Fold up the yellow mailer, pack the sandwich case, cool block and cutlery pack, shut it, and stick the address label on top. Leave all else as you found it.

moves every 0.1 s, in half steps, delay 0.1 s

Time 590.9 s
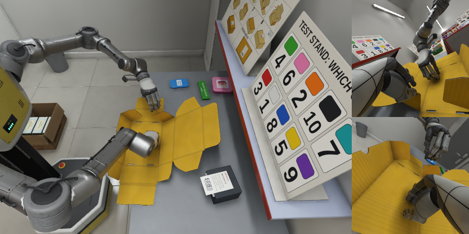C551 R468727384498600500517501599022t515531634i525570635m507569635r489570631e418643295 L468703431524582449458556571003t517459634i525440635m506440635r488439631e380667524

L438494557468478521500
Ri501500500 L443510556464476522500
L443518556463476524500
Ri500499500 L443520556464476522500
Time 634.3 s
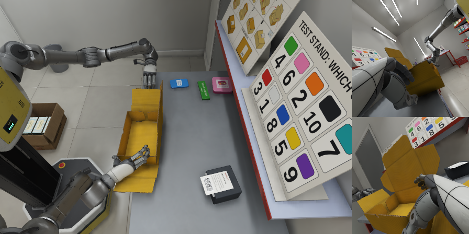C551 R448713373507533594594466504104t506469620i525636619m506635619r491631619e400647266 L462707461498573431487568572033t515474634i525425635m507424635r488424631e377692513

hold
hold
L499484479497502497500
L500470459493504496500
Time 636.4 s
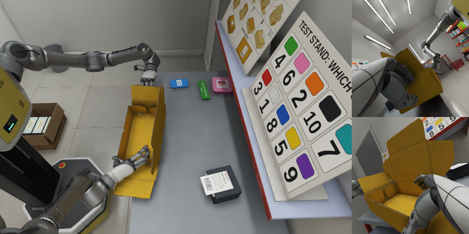C551 R448713373508533594594465504104t506468620i525636619m506635619r490632619e399647265 L462697438498570428500572570034t515474634i525425635m506424635r488424631e382694506

hold
L498500501500500500500
Rt500499500i500500499r500501499 L498502516500498502500
Rt500496498i500502498m500503498r500506495 L498506532499496504500
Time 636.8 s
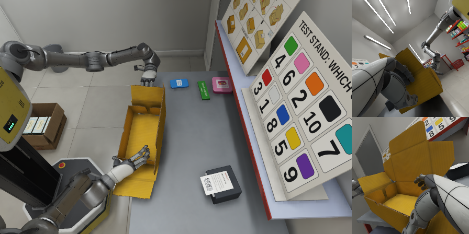C551 R448713373508533594594465504104t507469620i525636619m506635619r489631620e399647265 L462698438498570428500572570034t515474634i525425635m506424635r488424631e382694506

Rt499494496i500504496m500505496r500510491 L498508541499494506500
Rt499494495i500505495m500505495r500509492 L497510543499494506500
Ri500503497 L498512541500496506500
Rr500503497 L498514539501496504500m500501500
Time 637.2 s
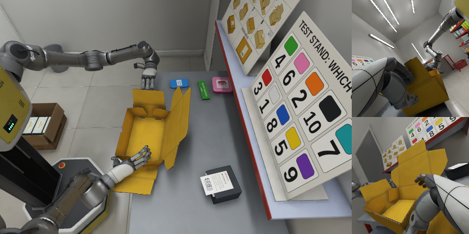C551 R448713373508533594594465504104t506463616i525639615m506640615r489640612e399647265 L462700446498569427495573569034t515474634i525425635m506423636r488424631e380694508

Rr500501499 L498516539503496505500
Rt500499499 L498516539505496503500
L497516534505496503500
L498516531505496503500
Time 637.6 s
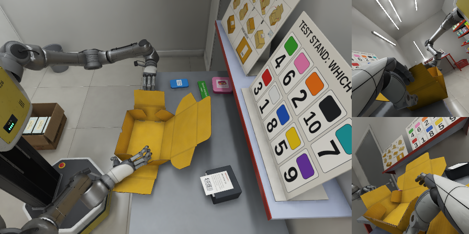C551 R448713373508533594594465504104t506462616i525641613m506641614r489642610e399647265 L462703455498570429490571570034t515474634i525425635m506424636r488424631e378693511

R499500504502500500500 L499518529
R502502509501498502500 L497516526504498501500
R504500507 L498510516
R503498505 L497502503502500500500
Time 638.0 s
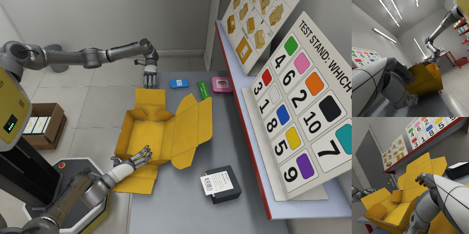C551 R449713374507533594594466505104t506462615i525641613m506641614r489642610e400648266 L462708462499572431487569572034t515474634i525425635m506424636r488424631e377692512

Rt500499499
hold
hold
hold
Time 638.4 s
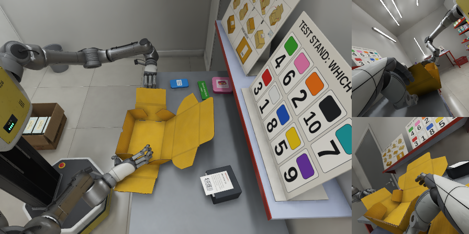C551 R449713375507533594594466505104t506462615i525641613m506641614r489642610e400648267 L462708462498572431487568572034t515474634i525425635m506424636r488424631e377692512

L498498500
R497498497
R495496497 L496496501
hold
R498498500
hold
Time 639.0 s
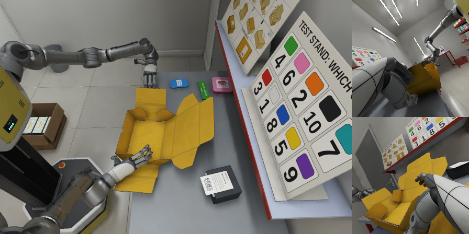C551 R449713374507533594594466505104t506462615i525641613m506641614r489642610e400647266 L462708463498572431487568572034t515474634i525425635m506424636r488424631e377692512

hold
hold
R492486483t500499499i500502498m500502498r500501498 L522486528500504500500t500498501i500503501m500504500r501503500
R485472469501500502500 L543466552500510500500t501496501i500504501m500505500r501505500
R489458470502496509500m500501499r500501499 L533434539i500505500m500505500r500505500e562432491
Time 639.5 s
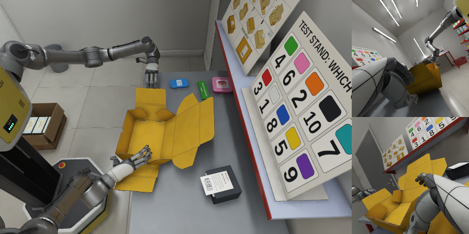C551 R448711372507533594594466504104t506462615i525642612m506642613r489643609e399647265 L465706467497572431489569572031t515474634i525426636m506426636r489425631e380690511

R496448483504492516500 L511410507t500496499m500502499e524450510
R511440499504490524500 L497410472t501489497i499508498m500504499
R532442510505490530500 L490428440t500499500i500501500m500501500r500501500
R563462514502498532500 L491450413504500499500t500495499i499503499m500502500
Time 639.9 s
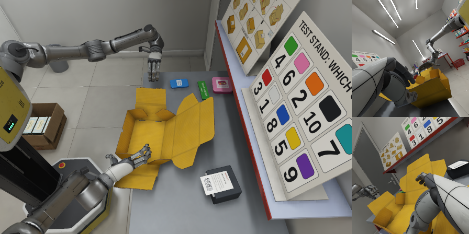C551 R449700370497531595598480509104t506461615i525643611m506643612r489643608e395637261 L468689466495573431490568573017t516465633i525433635m506431635r488429631e386680512

R588482512499508529500e537466540 L493466399513500499500t499504501i500497500m500499500
R597488510497514526500e547470551 L489482390530500495500i500498500m500499500e514486495
R590490510498514524500e541474550 L486496385547500493500
R554490505499510514500 L485502381556500491500
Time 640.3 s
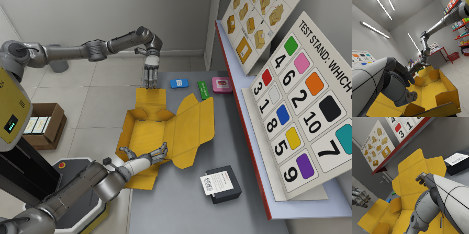C551 R468696373496529596600502504104t506461615i525643611m506643612r489643608e401630267 L466684444496583445492555583021t516468634i525431635m506431635r489430631e387680512

R516496500 L486510385556500491500
L492532403545500493500
L498560425532498496500
L503586447522498502500
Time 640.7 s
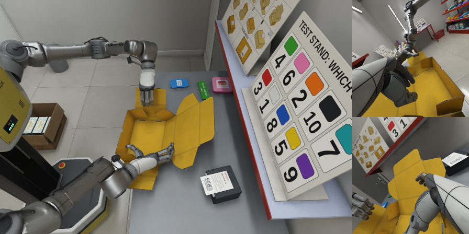C551 R472695373497529596600506501104t506461615i525643611m506643612r489643608e404628271 L465691423499598478494521597022t515468634i525431635m506430635r489430631e396672506

L505598462516498502500
L506604467514496501500
L505602470514496501500
L501588480516498502500
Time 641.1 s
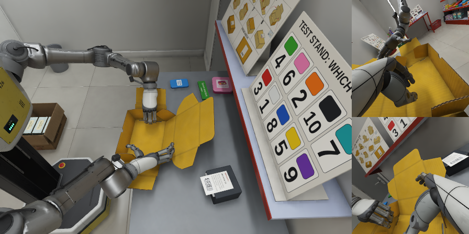C551 R472696373497530596600506501104t506461615i525643611m506643612r489643608e404627272 L466712415497600491491509599022t515468634i525431635m506430635r489430631e400678498

L499574489518500501500
L499554496513500499500
L498536500506500500500
L498526501
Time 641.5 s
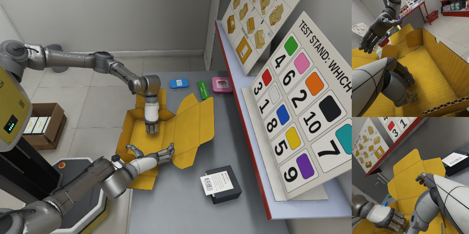C551 R472696373497530596600506501104t506461615i525643611m506643612r489643608e404627271 L467726413496600501491499600022t515468634i525431635m506430635r489430631e401683492

L498522501
L497524503t500497500
Lt501492499i500502500m500500501
Lt501488497i499504499m500501500
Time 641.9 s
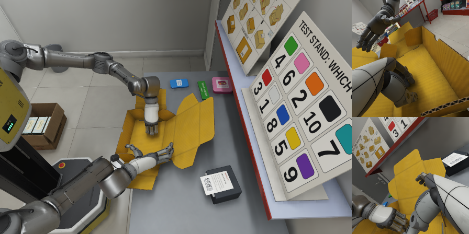C551 R472695373497529596600506501104t506461615i525643611m506643612r489643608e404628272 L467727413497600501491498600021t515469634i525431635m506431634r489430631e401684491

Lt501487497i499505499
Lt501489497
Lt500497499i500502500
R501498504 Lt498510503i501496502m500496503
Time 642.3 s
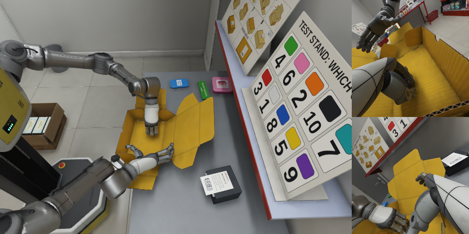C551 R472696373497529596600506501104t506461615i525643611m506643612r489643608e404628272 L467727412496600500491499600007t517458631i524434633m506435633r489430631e401684491

L498520510i501495503m500495503
Lt498510503i501494503m500494503
R501500502 Lt498510502m500494503
Lt498510502i501494502m501494503
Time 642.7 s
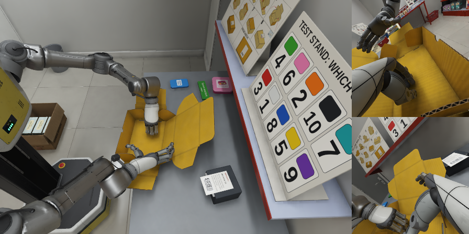C551 R472695373497529596600506501104t506461615i525643611m506643612r489643608e404628272 L467727412497600500491500600013t516462633i525433635m506433634r489430631e401684491

Lt498511502i501493502m501493503
L500500502500500500500t498510502
Lt498511502i501493502m500493503
Lt499505500i500495501m500494502
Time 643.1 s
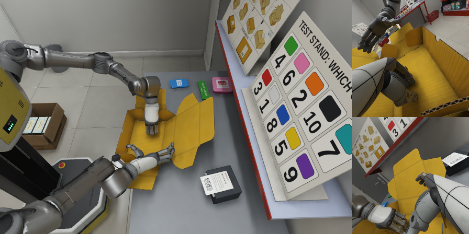C551 R473696373497530596600506501104t506461615i525643611m506643612r489643608e404628272 L467727413497600500491500600026t515472635i525428636m507430636r489430631e401684491

Lt500499500i500499500
Li500501500
Lt501495499i500502499m500496501
L498512500m500497501
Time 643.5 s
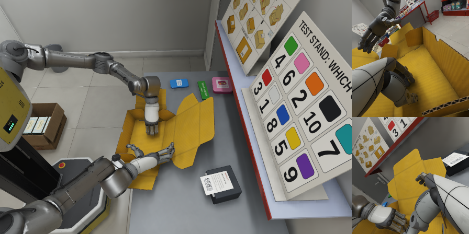C551 R472696373497530595600506501104t506461615i525643611m506643612r489643608e404628272 L467727413497600500491500600027t515472635i525428636m507429636r489430631e401684491

R496498499 L498520501502502500500i500502499
R498498501 L498498501500500500500t500497500
Li499502500
R501500502
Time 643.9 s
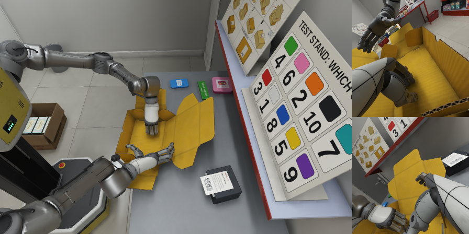C551 R472696373497530596600506501104t506461615i525643611m506643612r489643608e404628272 L467726413497600500491500600024t515468634i525430635m506427636r489430631e401684491

L498500501t500501500i500501500m500501500
Lt500501500
L498502501m500502500
R496498501 L497510503502500500500m500503500
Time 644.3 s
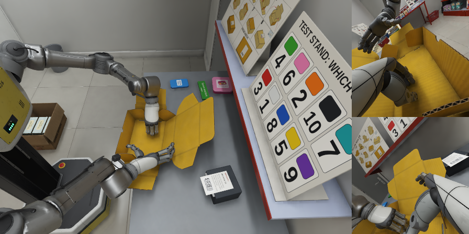C551 R473696373497530596600506501104t506461615i525643611m506643612r489643608e404628272 L467726412497600500491500600023t515468634i525431635m507428636r489430631e400684491

R494496500 L499520506504500501500
L498522508
L498522508m500503501
Lt500499500
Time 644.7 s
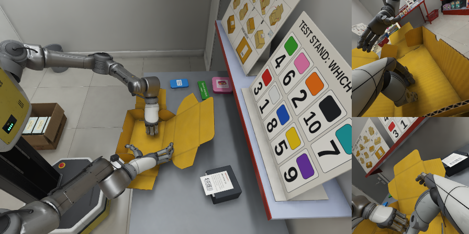C551 R472695373498529596600506501104t506461615i525643611m506643612r489643608e404627271 L467727412498600500491499600023t515469634i525431635m507429635r489430631e401684491

Li500499500
Lm499504501
hold
R498508501500500506500
R493528496499500520500
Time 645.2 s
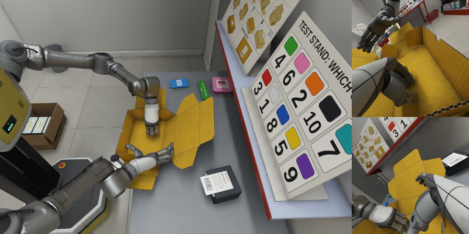C551 R472695373497529596600507501104t506461615i525643611m506643612r489643608e404628272 L467727412498600500491499600023t515469634i525430635m506430635r489430631e401684491

R485536494498500524500 Lt500498500
R481526495
R478512498500498500500
R473502501500498494500 Li500501500
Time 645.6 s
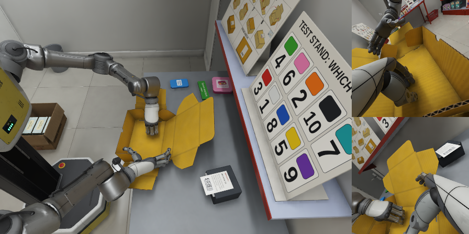C551 R468701371494529595598518501104t506461615i525643611m506643612r489643608e404629271 L467727412498600501491499600022t515469634i525430635m506431635r489430631e401684491

R468498502501496490500
R467498502501494488500 Lm501503500
R467502502501494490500 Lt500498499
R467504502501492490500 Lm501502501
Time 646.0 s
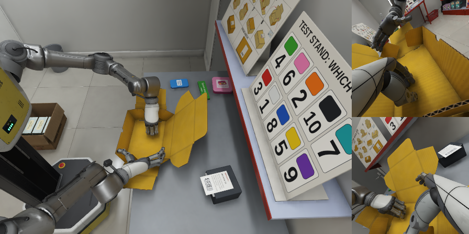C551 R461701371493530595599510504104t506461615i525643611m506643612r489644608e401630268 L467727412497600501491499600021t515468634i525430635m506432635r489430631e401684491

R467508502503492488500
R467510502503492486500r499499500 Li499501500
R467514502501492486500 Lm500499501
R468516502500492485500r498499501 Li499501500m500498501
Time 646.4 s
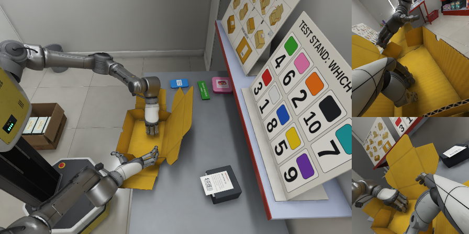C551 R454703371490530595599501510104t506461615i525643611m506643612r489644608e398635264 L467727412497600500491500600020t515468634i525430635m507433635r489430631e401684491

R472518503498492483500 Lt500498500
R476522506495494478500 Lm499497501
R480528507494496476500e505522503 Lm499497502
R480530507494498476500e508522508
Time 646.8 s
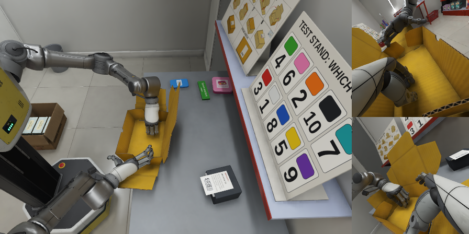C551 R449708371490534594598486515104t506461615i525643611m506643612r488644608e397640262 L467727412497600500491500600020t516468634i525430635m506432635r489430631e401684491

R481528510496500476500 Li499502501m500497502
R486526513499504479500 Lm500496502
R491518518500512484500 Li500502500
R498508524500522492500 Lt500501501i500502500m500495502
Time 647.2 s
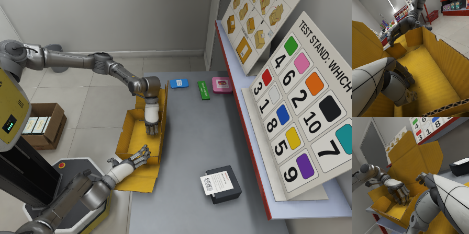C551 R445714374500538593594468513104t506461615i525643611m506643612r488643608e399646265 L467727412497600500491500600019t516467634i524431636m506433635r489430631e401684491

R502504523500522500500 Lm501495502
R500502515500512502500r500499501 Lt500502500m501494502
hold
Lt499503500
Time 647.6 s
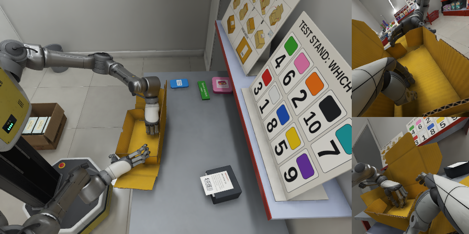C551 R446714376510538592594467503104t506461615i525643611m506643612r489643608e401648267 L467727412497600500491500600019t516467634i525430636m507432635r489430631e401684490

Lm500494502
R504498501502500500500t500501500i500499500r500497502
R510496501504500501500t500499500i500497503m500498502r500497503 Li500502499m500494502
R515494500506500501500t500499500 Lt500502501m500494502
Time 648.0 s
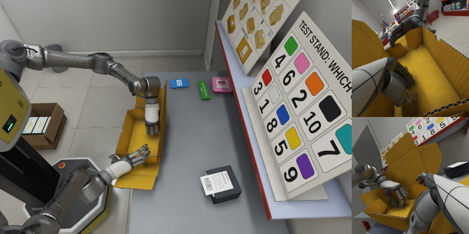C551 R446714376510537592594467503104t506462616i525642612m506642612r489642609e401648267 L467727412497600500491500600021t516468634i525431636m506431635r489430631e401684491

R516494500508500502500r499498502 Li500502499
R513494499506500501500
R508496500504500501500
Rt500503501i500498501m500499500r498496504
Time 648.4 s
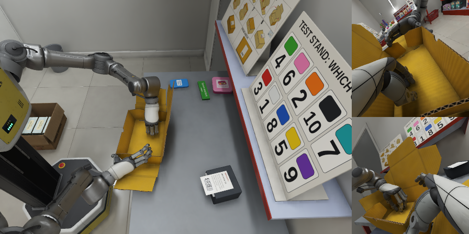C551 R449712376510533594594467501104t506461616i525640614m506641614r490640611e400649267 L467727413497600501491499600019t516467634i525432635m507430635r489430631e401684490

Rt499504503i500497502m500499501r498495505 Lt499504501i500499501
Rt499504503
Rt499504502i500497502m500497502r498495504 Lt499505501i500498501
Rt499501501m500498502 Lm500495503
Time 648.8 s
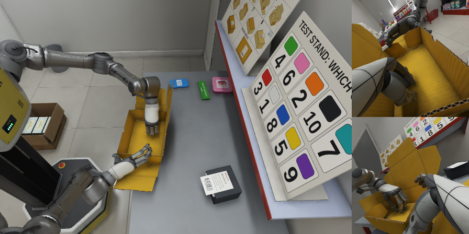C551 R449712376510533594594467501104t506464618i525637616m506640615r491637615e400649267 L467727413497600501491499600019t516467634i525433635m507430635r489430631e401684490

Rt499500500r498496503
Ri500500501m500499501r498497503 Lt499505501i500497501
Rt500499499 Lt499506501i500496501
hold
